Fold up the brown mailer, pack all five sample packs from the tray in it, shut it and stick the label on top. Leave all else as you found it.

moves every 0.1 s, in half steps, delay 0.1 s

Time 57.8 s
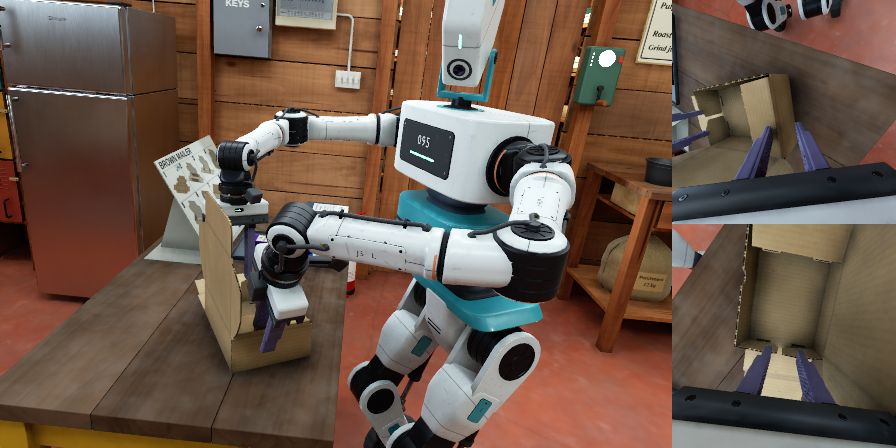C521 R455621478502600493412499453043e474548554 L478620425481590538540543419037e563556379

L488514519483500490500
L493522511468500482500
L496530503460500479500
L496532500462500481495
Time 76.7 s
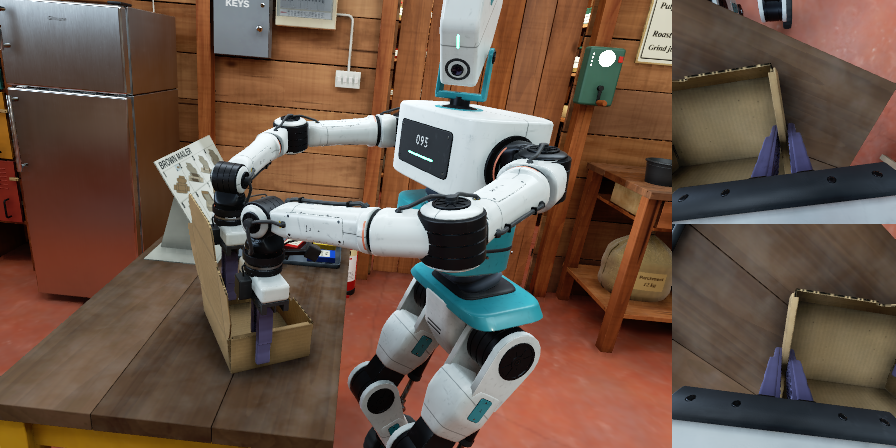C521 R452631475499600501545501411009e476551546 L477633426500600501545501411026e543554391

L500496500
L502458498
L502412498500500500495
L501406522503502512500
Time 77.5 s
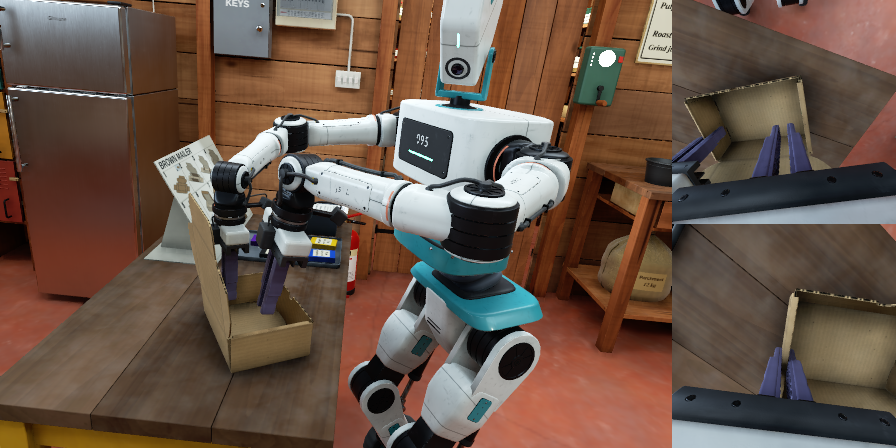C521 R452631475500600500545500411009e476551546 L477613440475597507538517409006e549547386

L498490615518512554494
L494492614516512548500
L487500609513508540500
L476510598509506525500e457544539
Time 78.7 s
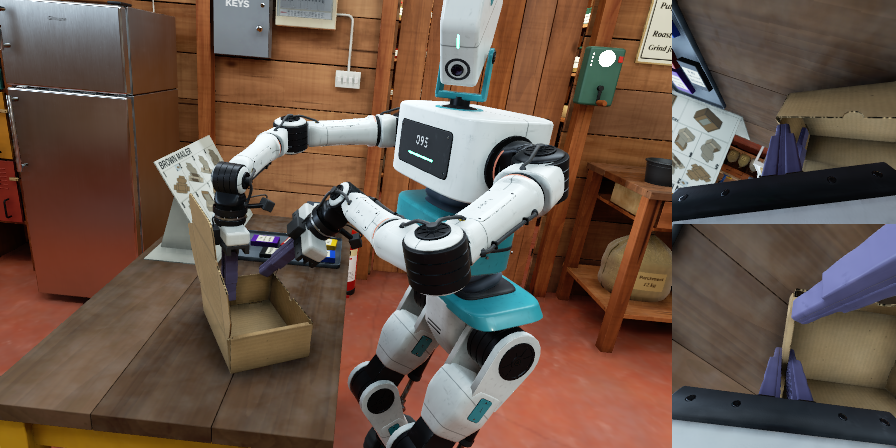C521 R452631475499600500545500411009e476551546 L470618482436573525515543411000e541565396

L502534496
L503544494
L503550492
L503552492
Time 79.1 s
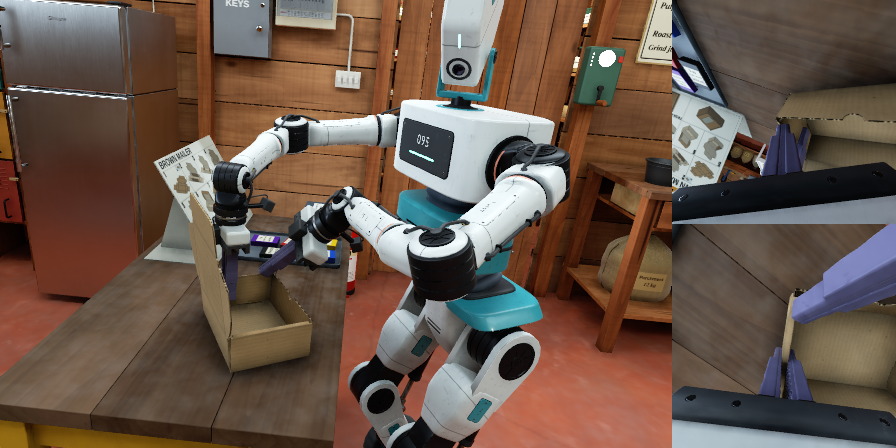C521 R452631475499600499545500411009e475551546 L470618482434570526513545412000e543567395

hold
L503552492
hold
hold
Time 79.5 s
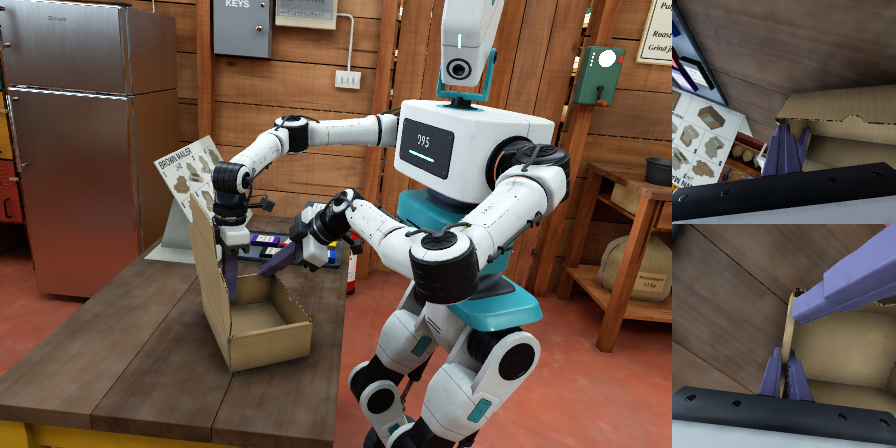C521 R452631475499600499545500411009e475551546 L470618482434570527513546412000e543567395

R500498500502500498508
R500502500
R502506500
R502510500
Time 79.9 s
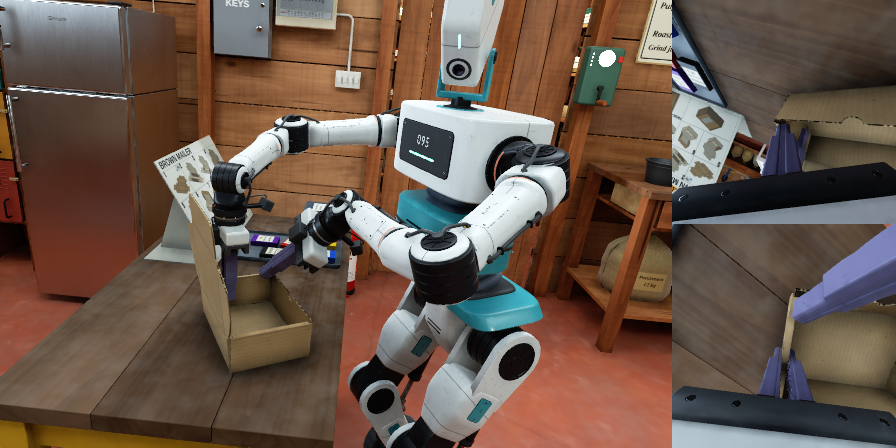C521 R452631475500600500545500411009e476552546 L470619482434570527513545412000e543568395

R502512500
L505542495
hold
hold
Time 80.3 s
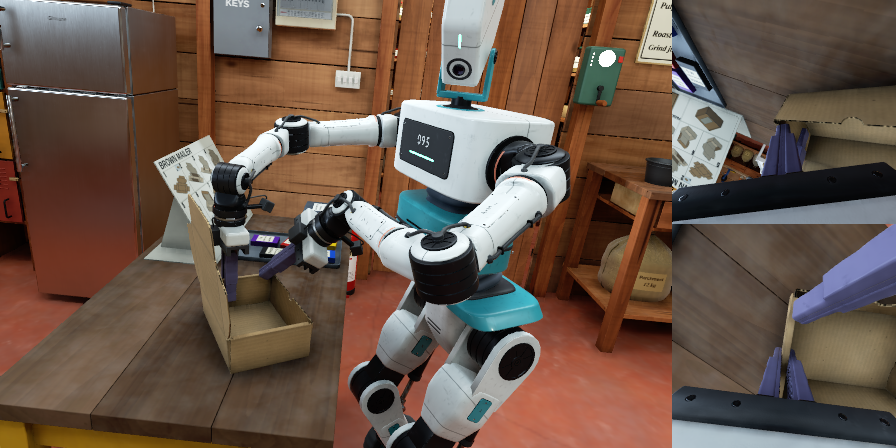C521 R452631475499600500545500411010e476552546 L470619482434570526513545412000e543568395

hold
hold
hold
R502504500500500498490 L504498486495496491500e490474499
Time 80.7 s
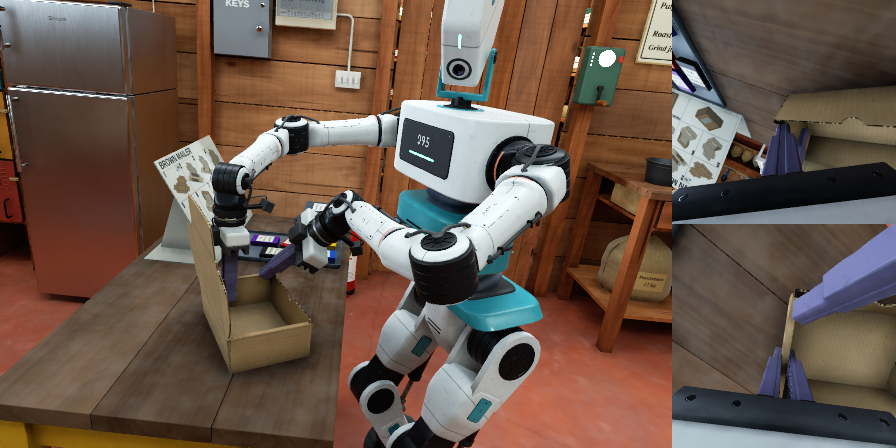C521 R452631475499600500545500411010e476552546 L470619482434570526513545412000e543568395

R502498502 L507460473e495454487
R506498521 L518438448497498496500e524450465
R511498542 L541444428497498494500e553452444
R513498558 L563472425492494479500e548452453
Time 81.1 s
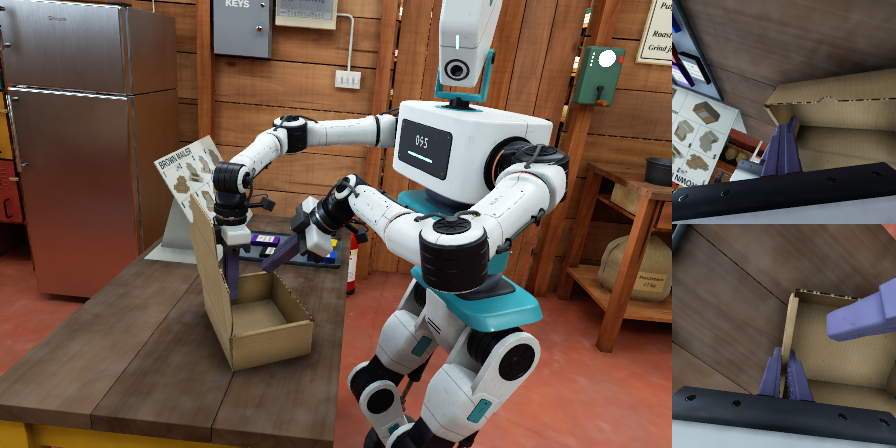C521 R453631480499600500545500411009e475551551 L474609471437574523518542411000e549558388

R516500568 L583500431489490460500e530452471
R517500573 L590508436486488452500e516456484
R517500573 L594508435486488450500e513464490
R516500570 L597508433486488450500e513470492
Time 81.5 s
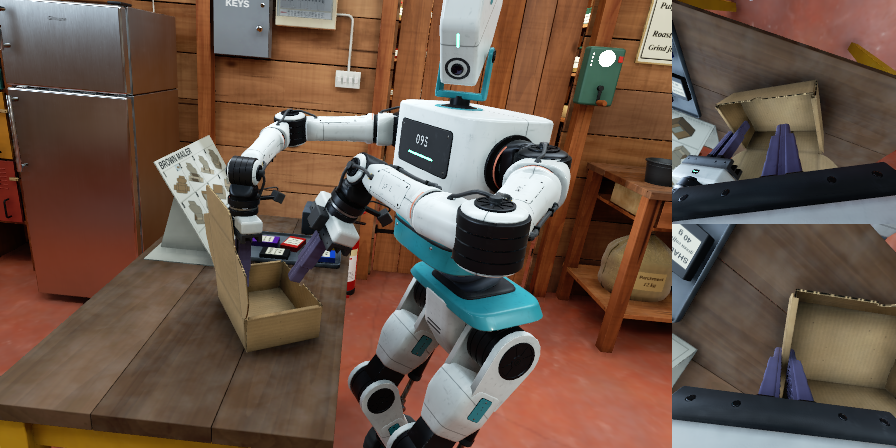C521 R457631495499600500545500411009e474550568 L493609456462592511536526410000e554549383

R518500571 L590506438487488454500e513472492
R516500566 L555502462491492471500e504486498
R515500560 L520502488495498487500e496494502
R511500546
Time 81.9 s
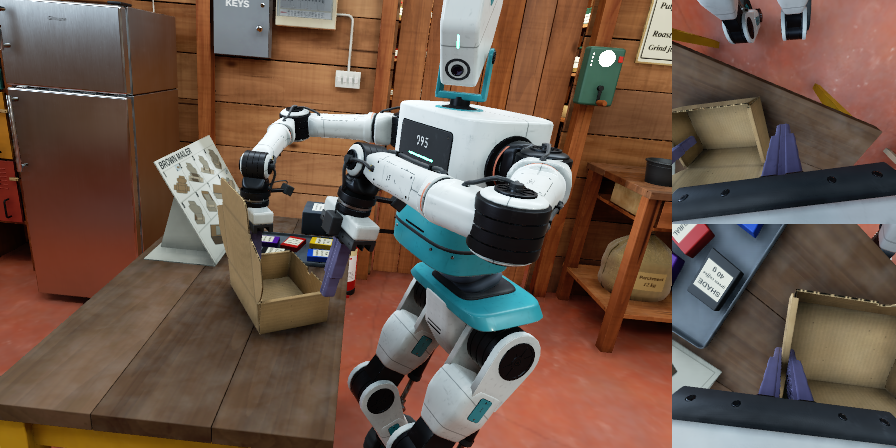C521 R460631508499600500545500411009e476549579 L505610448482598504545511411000e557546381

R506502531500500500519
R504500515
hold
hold
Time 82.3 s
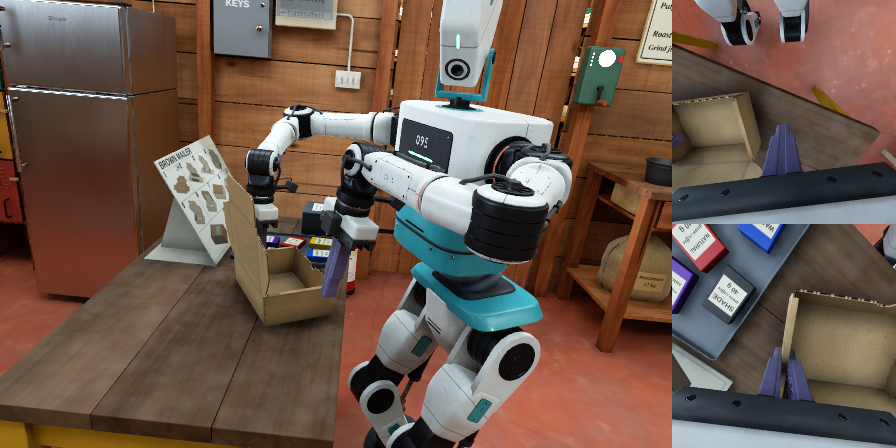C521 R462631514499600500545500411009e478549586 L506610448483599503545510411000e556545382

hold
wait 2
R500498500
R500494500
hold
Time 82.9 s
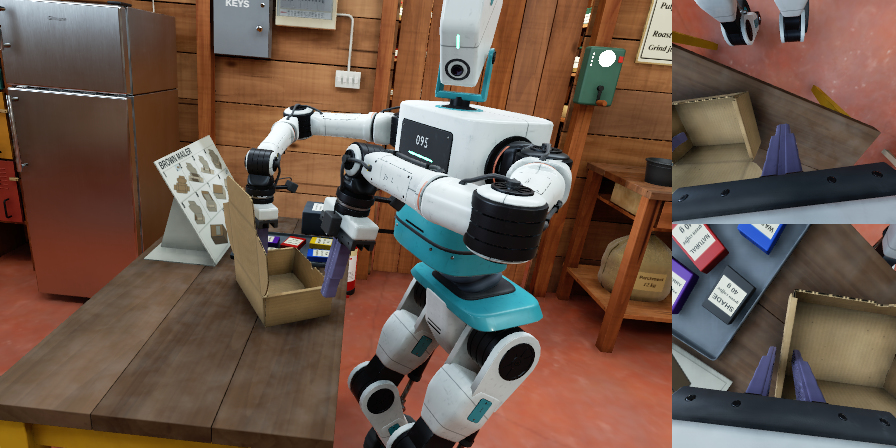C521 R462631514500600500545500411028e478549586 L506610448483599503545510411000e556545382

hold
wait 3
L502500498
hold
hold
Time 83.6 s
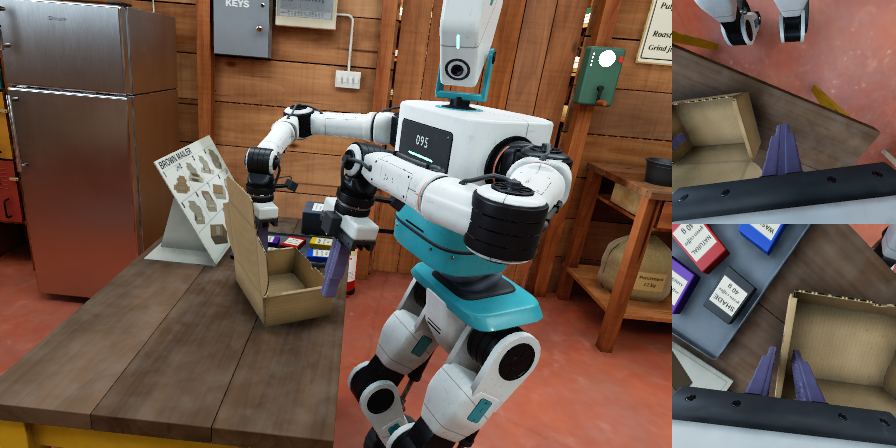C521 R462630514500600500545500411028e478548586 L506610448483599503545510411000e556545381

hold
R500450504
R499404510502502500523
R498414532502508498500 L502498500
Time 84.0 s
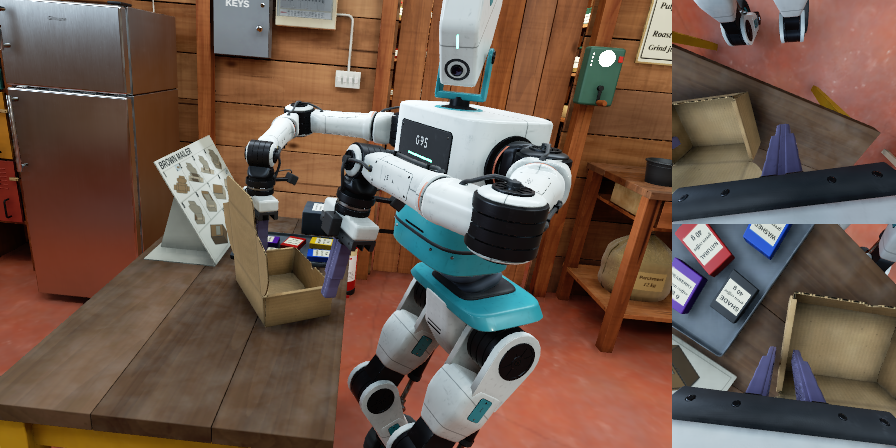C521 R462619515499600500545500411028e478544588 L506610448483599503545510411000e556545381

R497448558500514498540
R495474578500518500540
R493492590500522500540
R492508600500530498519
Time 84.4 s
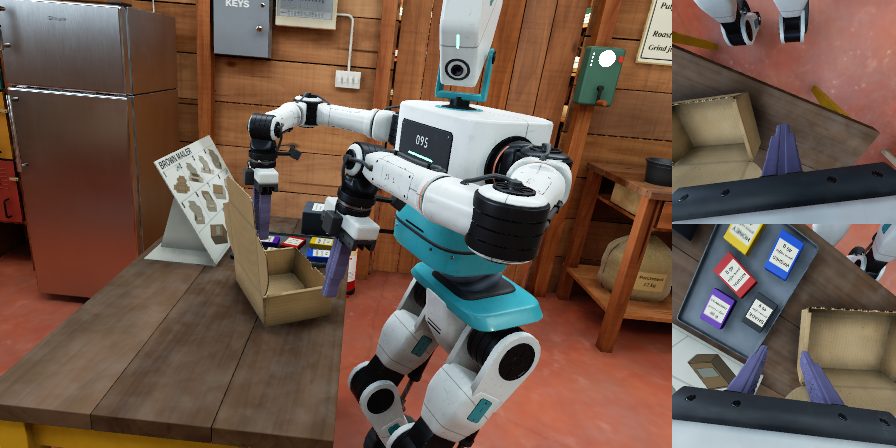C521 R461612531499600500532500405076e485542602 L506610448483599503545510411000e556545381

R493518610500538498500e557504579
R492526614502542498500
R491534612502540500500
R492550604502528500500
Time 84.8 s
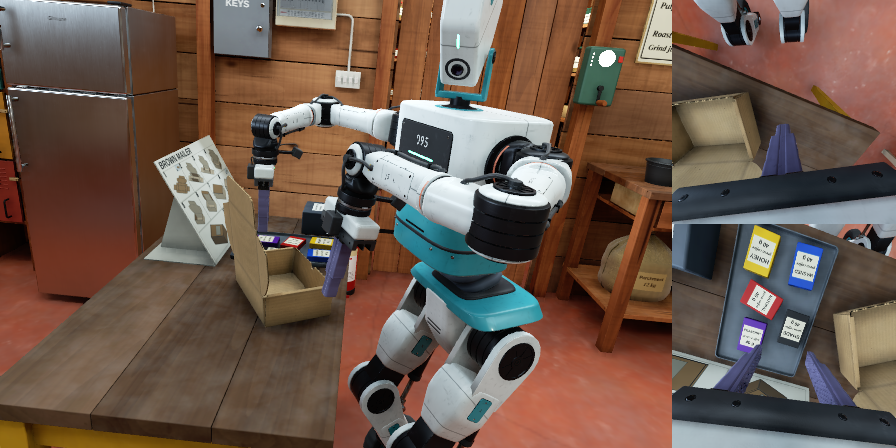C521 R459616552500600500506500400076e495543615 L506610448483599503545510411000e556545381

R493558590500516500500
R498540554
hold
R500500500502500500500
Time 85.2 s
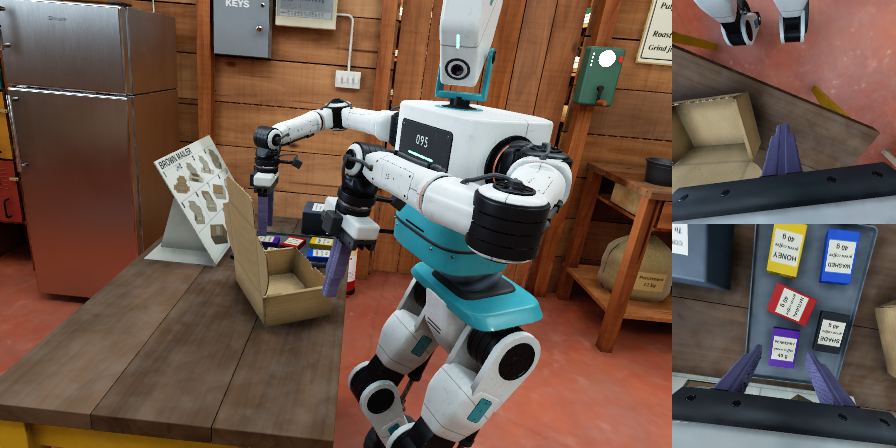C521 R458626568500600499496500400076e506546625 L506610448483599503545510411000e556545381

hold
R500504500
R500522500
R500538500
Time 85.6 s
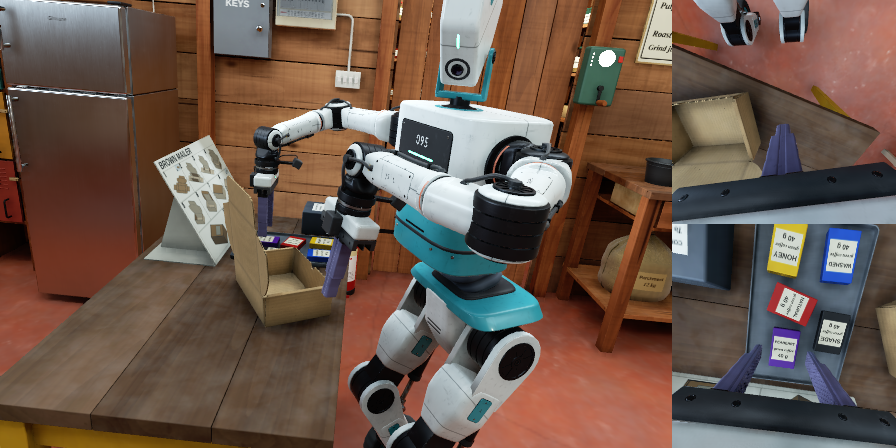C521 R458628568500600500496500400076e505546624 L506610448483599503545510411000e556545381

R500538500
R500530498500500502486
R500520498
R500512500500500500460
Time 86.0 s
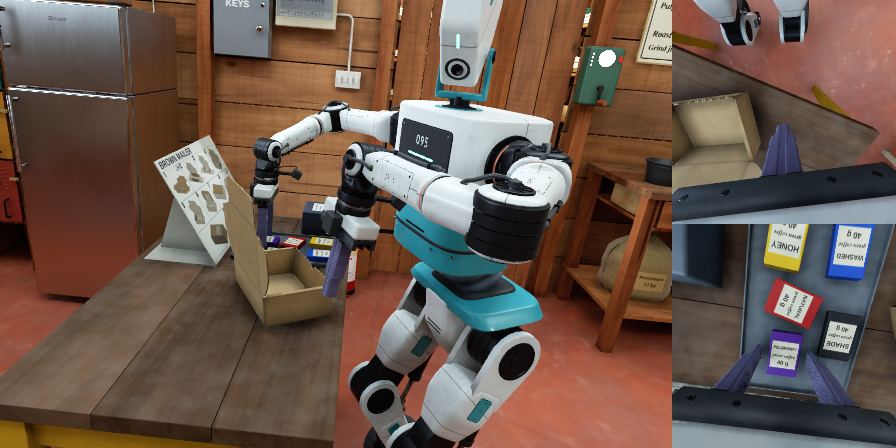C521 R458635567500600500496500400069e504548624 L506610448483599503545510411000e556545381

R500506500500500500460
R500502500500500500460
R500502500500500500490
R500496498500500500490
R503464492500500500490
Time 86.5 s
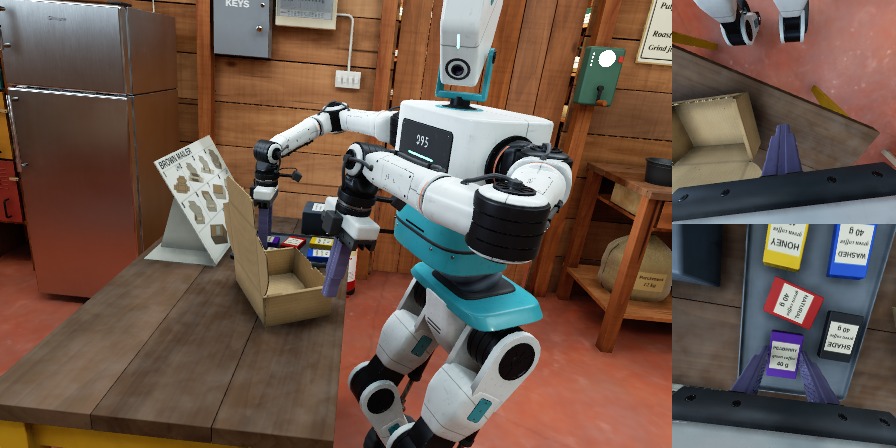C521 R458635568500600500495500400051e504548623 L506610448483599503545510411000e556545381

R506430481500498500500
R516424448500492500500
R526434415500486498500e456480464 Le498500500
R528446401502480498500
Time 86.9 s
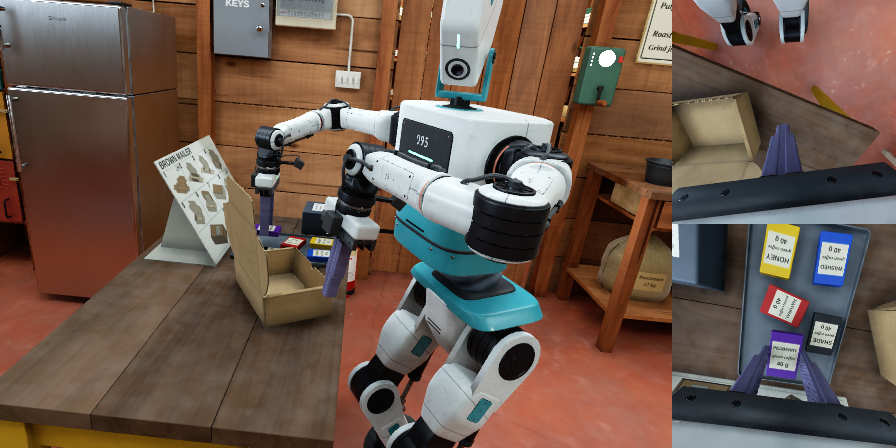C521 R461622559499600500500500400051e500544620 L506610448483599503545510411000e556545381

R528456403500474500500
R529470411498462500500
R526482415498454500500
R530494405500466498500e449488425
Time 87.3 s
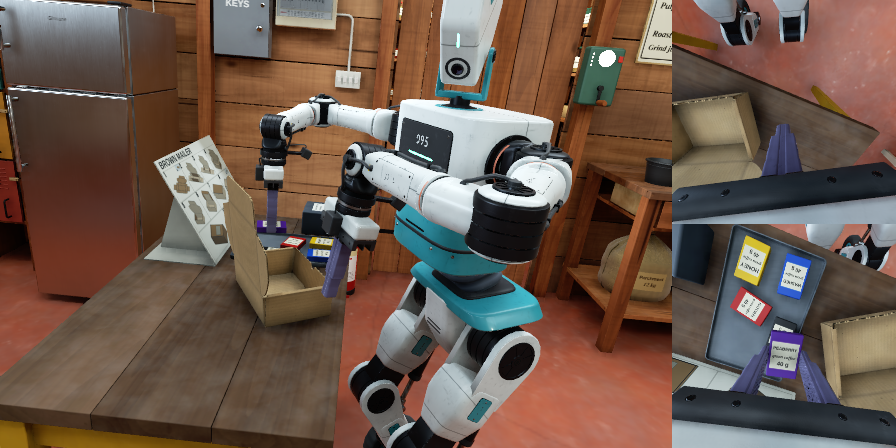C521 R466614541499600501519501402051e491542611 L506610448483599503545510411000e556545381

R533500391500482500500
R534502385500488500500
R534504383498490500500
R536504382498492500500
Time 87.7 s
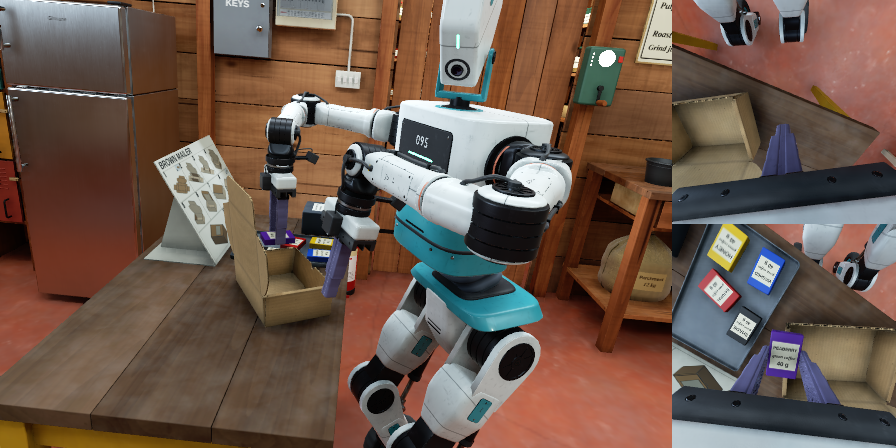C521 R474613514500600502538502408051e477541585 L506610448483599503545510411000e556545381

R536504382498492500500
R536504382498492500500e487496388
R533504391498492500500
R520500434
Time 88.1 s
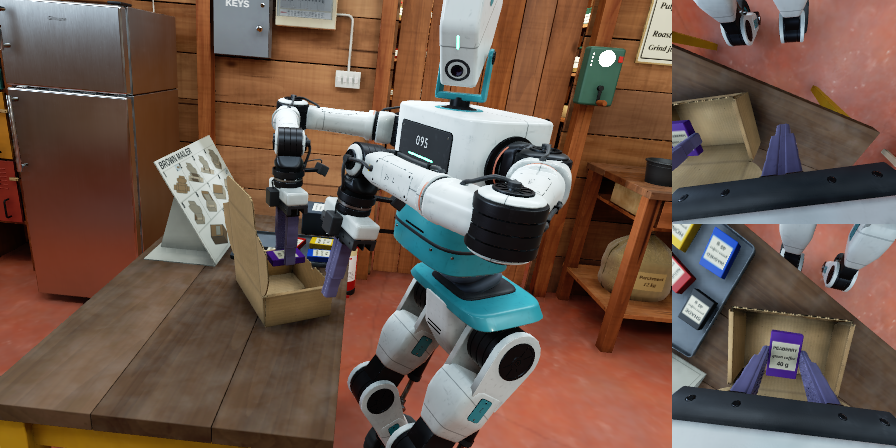C521 R481614491500600502543501410051e474541565 L506610448483599503545510411000e556546381

R507498479
R498500500496500502500
hold
hold
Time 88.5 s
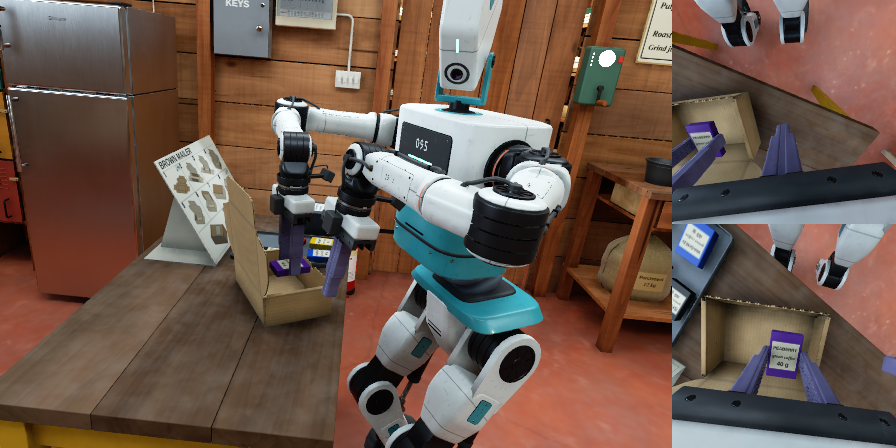C521 R484614483499600500545500411051e474541557 L506610448483599503545510411000e556546381

R500534500
R500566500500500498500
R500576500
R500568500
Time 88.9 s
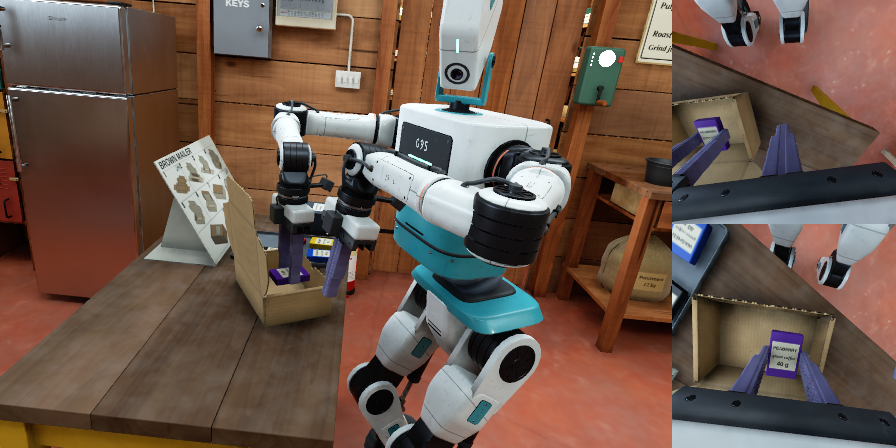C521 R483624483500600501545500411051e474547556 L506610448483599503545510411000e556546381

R500554500
R500538500
R500524500
R500514500500500500514
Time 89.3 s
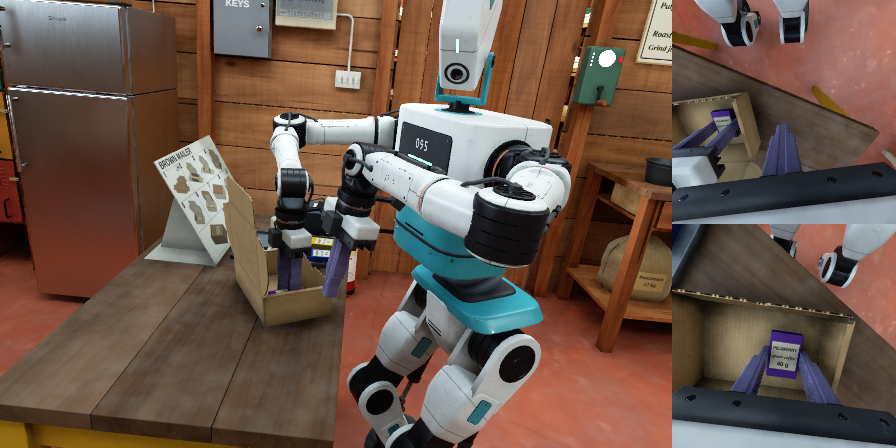C521 R484634483500600500545500411051e474552556 L506610448483599503545510411000e556546381

R502508500500500500513
hold
hold
hold
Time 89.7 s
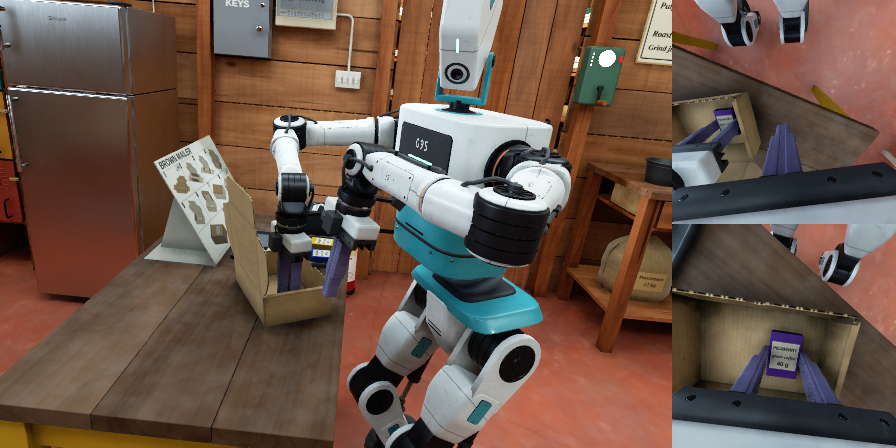C521 R484636483500600500545500411063e474553555 L506610448483599503545510411000e556546381

R500500500
R500490500
R500444500
R501398506
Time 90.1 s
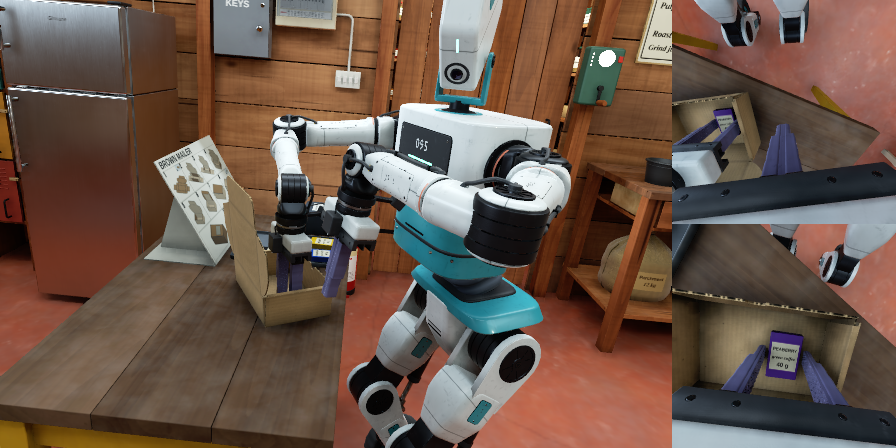C521 R484634483500600500545500411064e474550556 L506610448483599503545510411000e556546381

R508394535500502500500 L500500500
R516418570500504498500
R522452599500506496500
R526482618503508494500e515488611
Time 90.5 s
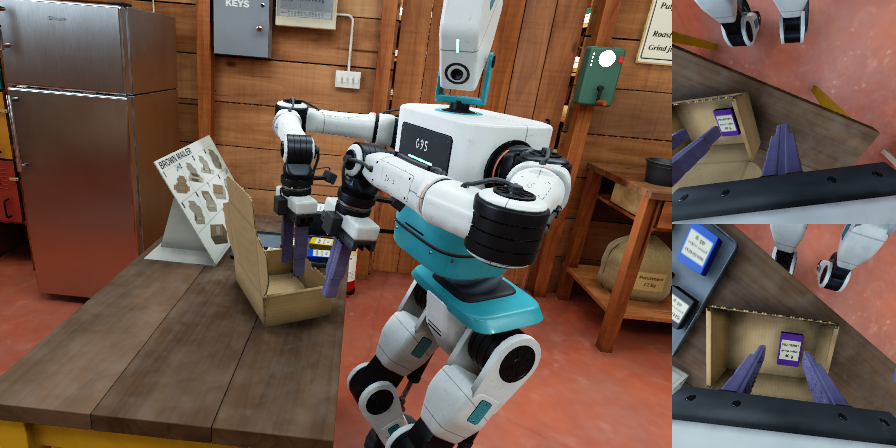C521 R485615490500600500544500410064e474542565 L506610448483599503545510411000e556546381

R527494626503510494500e528492622
R529498626502510496500
R530502622505514495500
R528508616505522491500
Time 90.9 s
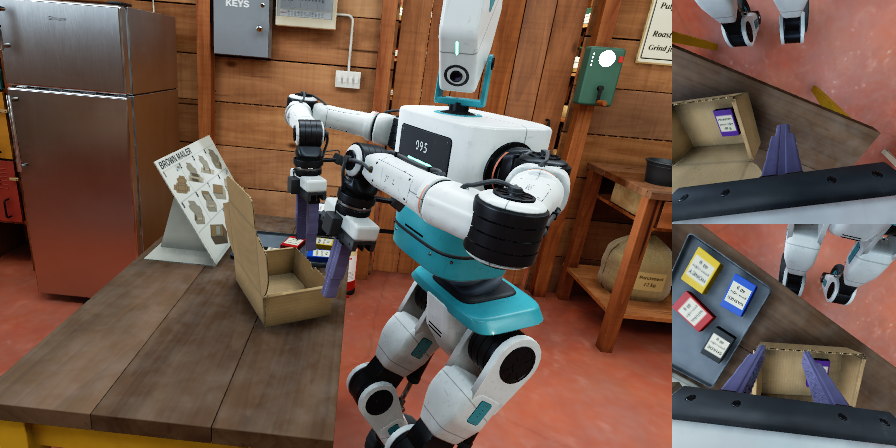C521 R491612517503600500538499407064e480540591 L506610448483599503545510411000e556547381

R528520602506534485500
R526532588506544481500
R523556577506540485500e560520572
R518572569503528488500
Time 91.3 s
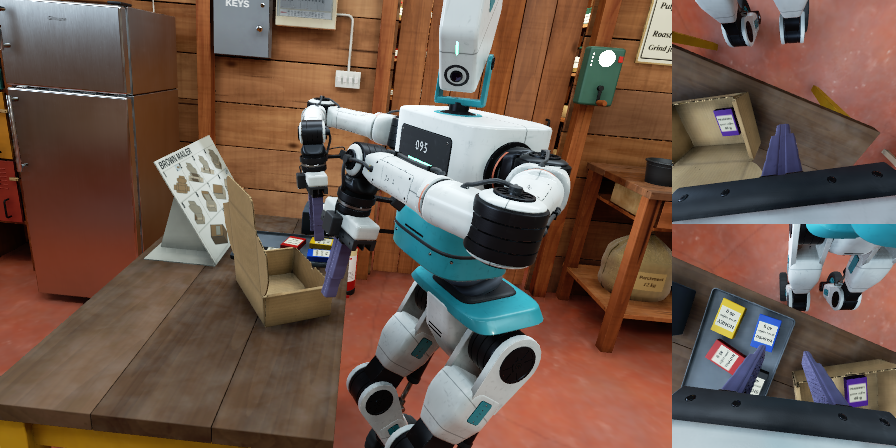C521 R497616539513599500514499401064e494545614 L506610448483599503545510411000e556547381

R511550544503514494500
R504516515
hold
hold
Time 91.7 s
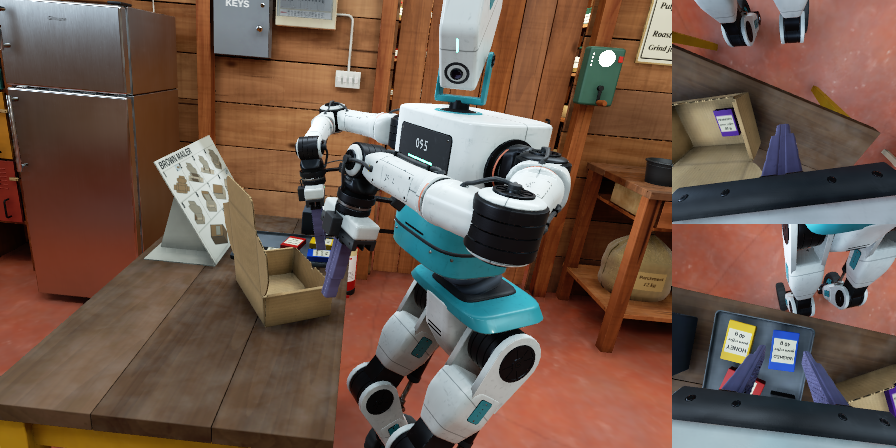C521 R500626549518598500501500400064e502548622 L506610448483599503545510411000e556546381

R500520500
R500540500
R500540500
R498530500
